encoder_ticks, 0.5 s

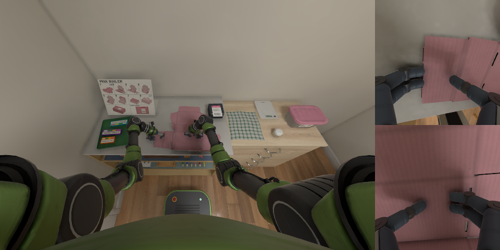R joints -12 17 67 39 -77 98, 559 -49 864, 1 -2 -100, -3 -100 2, 39, tips 0 -28 130, 12 28 131, -12 28 131. L joints 16 18 63 50 -98 72, 542 234 866, -1 -21 -98, -3 -98 21, 42, tips 0 29 130, 12 -30 130, -12 -30 130. Torso joints 761. Base. Head 0 57. Camera 100 0 1753, 54 0 -84, 0 -100 0
1906,2247,2816,2487,1176,3160,39,0,-28,130,12,28,131,-12,28,131,2225,2251,2770,2614,933,2872,42,0,29,130,12,-30,130,-12,-30,130,761,0,0,2048,2049,2700

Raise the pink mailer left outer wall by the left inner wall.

1899,2249,2797,2474,1187,3161,53,0,-42,134,12,29,131,-12,27,131,2266,2270,2757,2757,846,2885,29,0,30,131,12,-27,131,-12,-25,130,760,0,0,2048,2050,2700
